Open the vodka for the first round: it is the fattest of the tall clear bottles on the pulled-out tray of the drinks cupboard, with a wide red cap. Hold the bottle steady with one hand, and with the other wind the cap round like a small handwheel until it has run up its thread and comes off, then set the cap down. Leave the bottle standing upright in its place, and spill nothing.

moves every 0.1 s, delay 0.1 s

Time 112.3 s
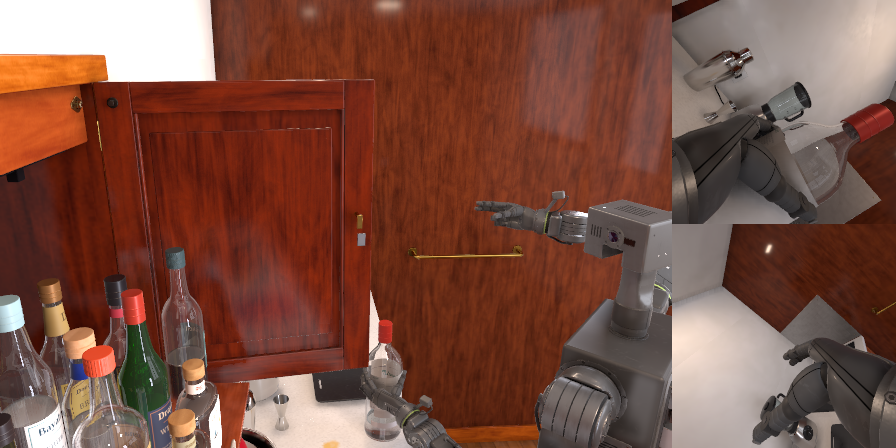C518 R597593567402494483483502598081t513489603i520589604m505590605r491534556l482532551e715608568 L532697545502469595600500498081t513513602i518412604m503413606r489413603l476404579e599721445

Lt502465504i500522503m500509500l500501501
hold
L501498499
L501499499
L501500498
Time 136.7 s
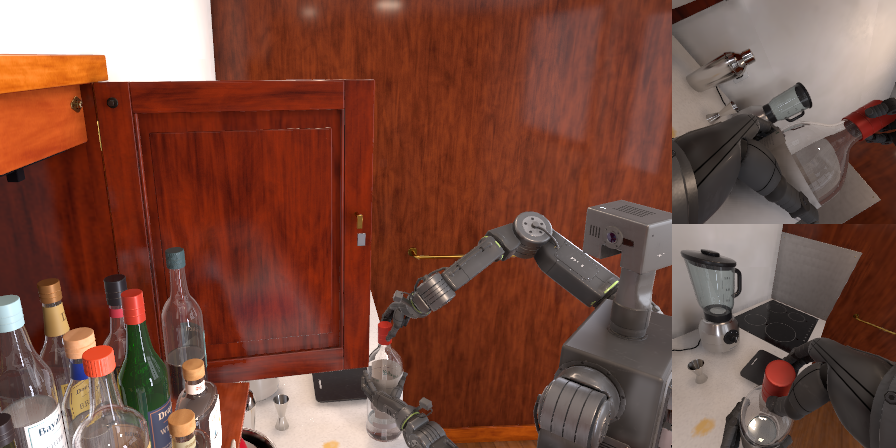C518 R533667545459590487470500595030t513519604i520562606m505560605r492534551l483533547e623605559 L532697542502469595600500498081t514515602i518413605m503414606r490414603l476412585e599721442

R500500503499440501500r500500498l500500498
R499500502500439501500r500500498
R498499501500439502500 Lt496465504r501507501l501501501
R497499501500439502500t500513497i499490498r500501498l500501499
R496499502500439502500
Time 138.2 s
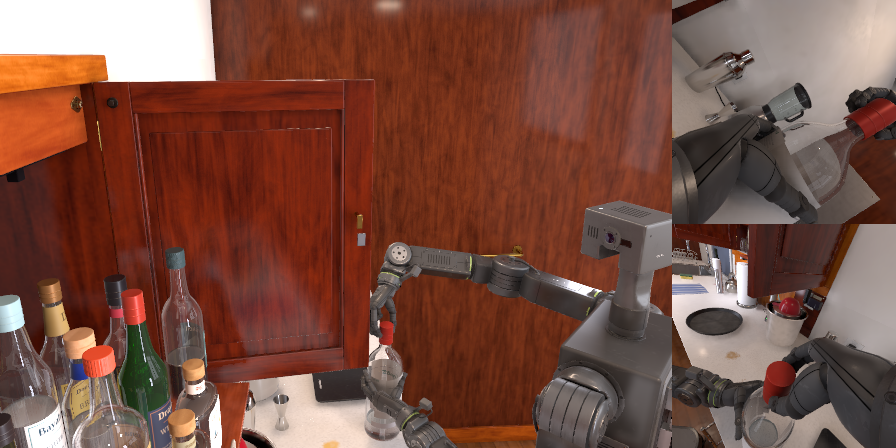C518 R533666545523590462414500449030t510520604i519563606m505562605r491535547l482535543e615637564 L531697543502469595600501498081t513515602i518413605m504413606r491414603l477411585e599721442

Rt504512497m500493498r500501500
hold
R502499498500500500500
hold
hold
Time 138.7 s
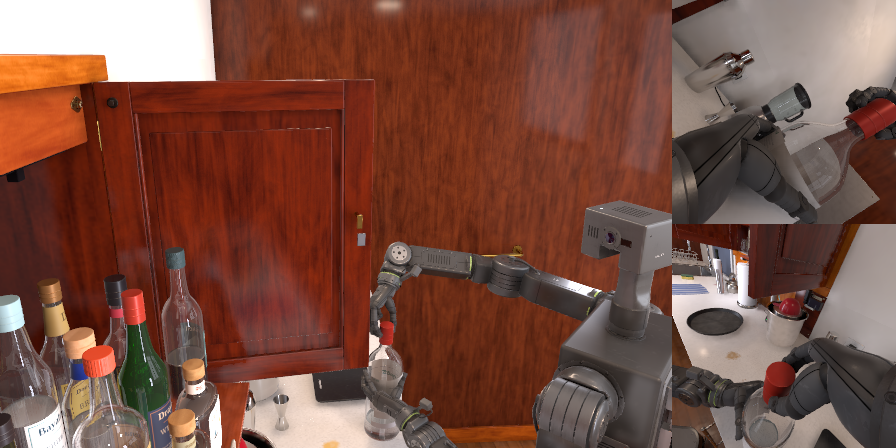C518 R533666545523589462414500449030t510520604i519563606m505561605r491536547l482535543e614637564 L532697542503469595600501498081t513515602i518413605m504413606r491414603l477411585e599721442

Rt505513497
R502499499500500500500
hold
hold
hold
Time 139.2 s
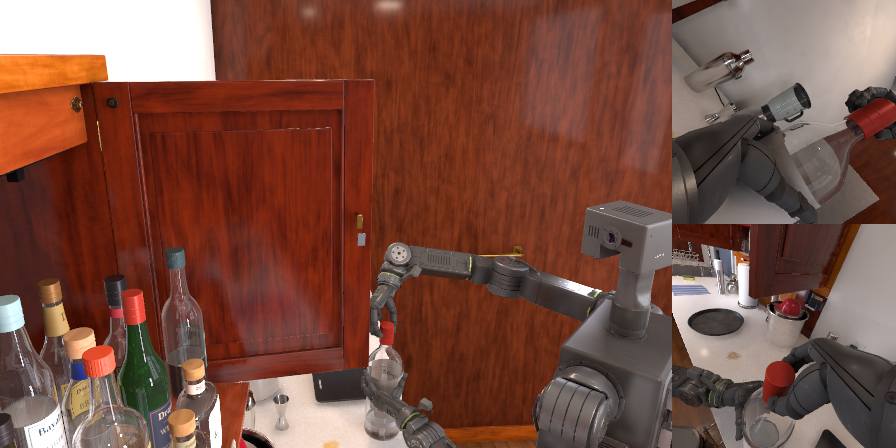C518 R533666545523589461414500449030t511519604i520563606m505561605r491536547l482535543e614637564 L532697543503469595600501498081t513515602i518413605m504413606r491414603l477411585e598721442

hold
Rt502507499i500495499m500496499
Rt500501500i500499500m500499500
Rt500499500i500501500m500501500
Rt500499500i500502500m500502500
Rt501498500m500502500
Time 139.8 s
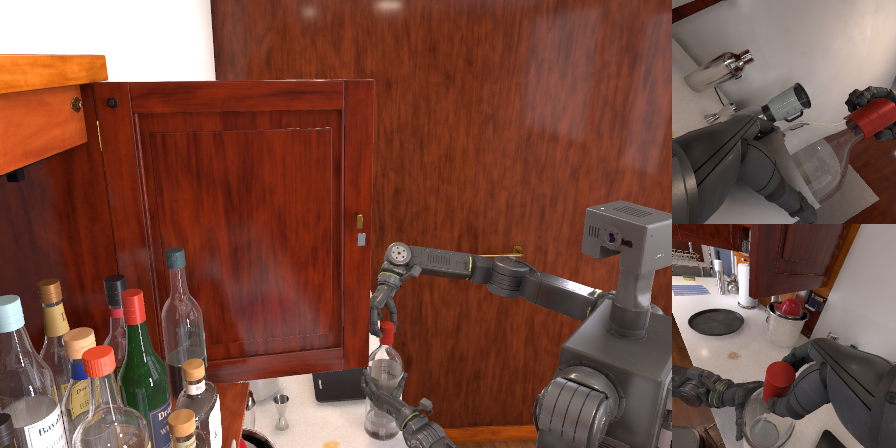C518 R533666545523589461414500449033t510518604i520565606m505563605r491536547l482535543e614637564 L532697543503469595600501498081t513515602i518413605m504413606r490414603l477411585e598721442

Ri500501500
R502501500501506500500t500495500i500504500m500504500
R502502501501517501500t501492500i500505500m500507500r500499504l500499503
R503502501501529501500i500504500m501507500r500499503
R504501501501540501500m501502500r500498506l500498505e543485535
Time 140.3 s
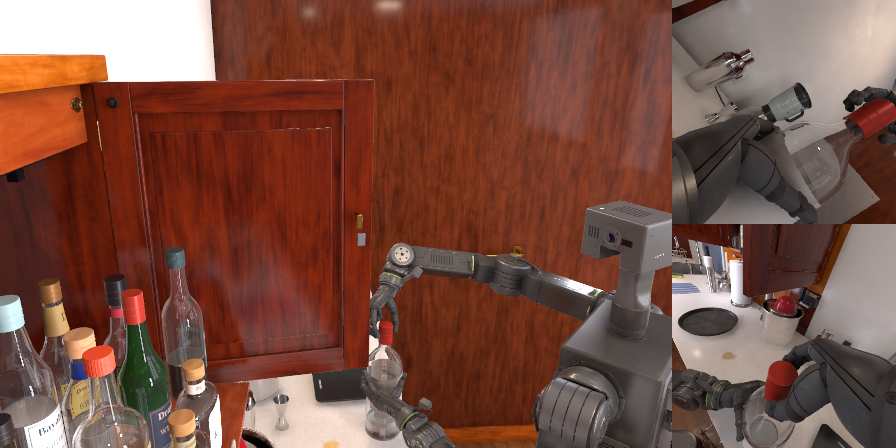C518 R532667545518590460408501461046t512511604i520569606m505570605r491535550l482534545e619637569 L531697543502469595600501498081t513515602i518413605m504413606r490414603l477411585e599721442

R505500500500545500500t501502500r500499506l501499505e541474528
R505499498499544501500t501508500i500498500m500496500r500499504l501499503e535465518
R505499497499536501500t501502500i500499500m500499500r500500502l501500502
R503499497499522501500t500506500i500494500m500494500
Rt500509500i500489500m500489500
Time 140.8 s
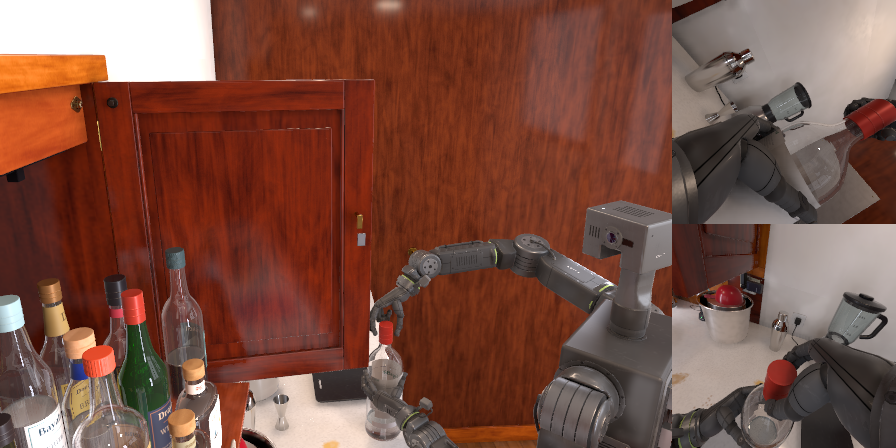C518 R533667545494590457401500513041t513514604i520568606m506568605r491534555l482533550e632625577 L532697543502469595600501498081t513515602i518413605m504413606r490414603l477411585e599721442

R501500499499504500500i500488500m500488500
Rt500501500i500499500m499500500
R501500498t501506498i499498498m499499498r500500499l500500499
Rt501512497i499496498m499497498r500500497l500500498
Rt501512497i499494498m500495498
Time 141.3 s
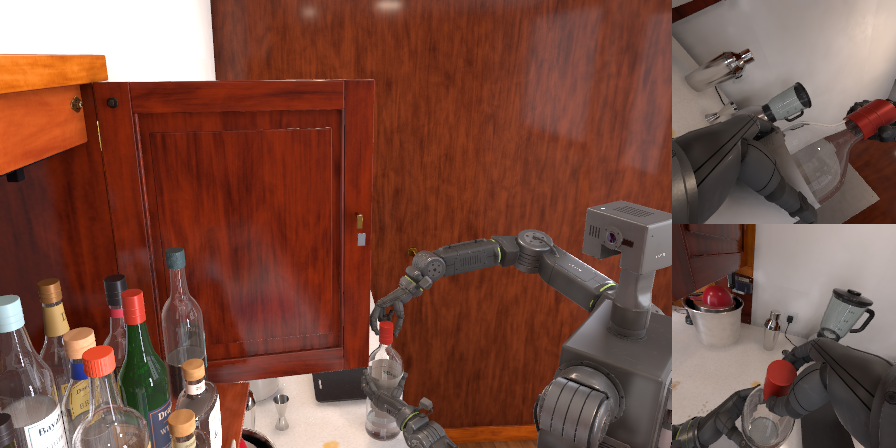C518 R533667545493590457401500517031t512520604i520564605m505564605r492534554l482533549e633624577 L532697543502469595600501498081t513515602i518413605m504413606r490414603l477411585e598721442

R500499498500495500500t501513497i499491499m500492498l501500498 Lt498465505i500522503r500507501
R499499499501485500500r500500498l501501498
R499499499500472500500r500500498
R498499499500460500500r500500498l500500498
R498499498500455500500m500494499r500500498l500500498
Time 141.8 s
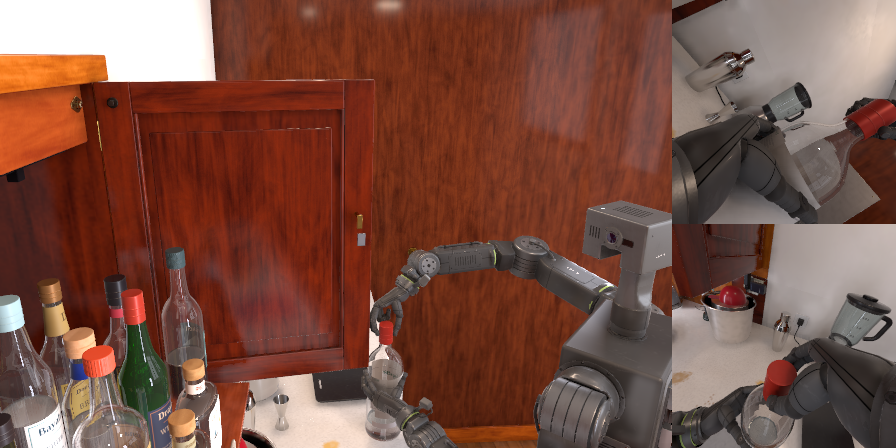C518 R533667545501590457400501499030t513520604i520563605m505562605r492534551l483534546e631628577 L532697543502469595600500498081t513515601i518413605m504414606r490414603l477411585e599721442

R498499497499455501500
R499498496499463501500r500501498l500500498
R501494496499476501500
R502493497
hold
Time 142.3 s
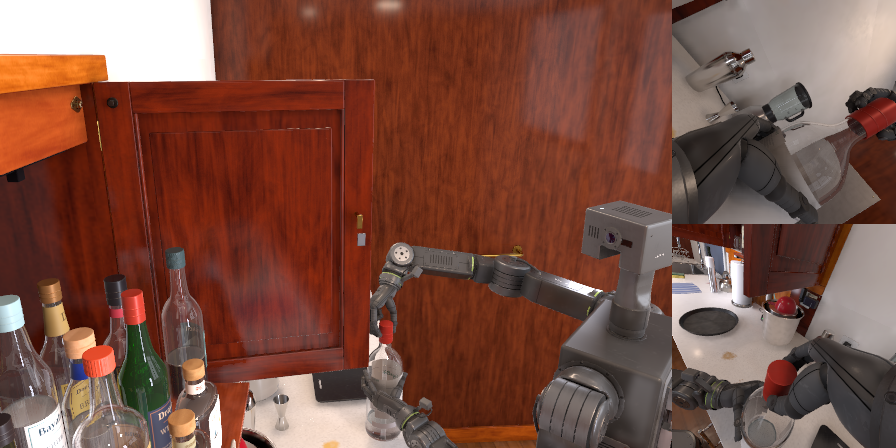C518 R533666545522590462413500451030t513520604i520563605m505562605r492535549l482533544e615637565 L531697543502469595600500498081t513516601i518414605m504414606r490414603l477412585e599721442

Rr500501499l500501499
hold
hold
hold
hold
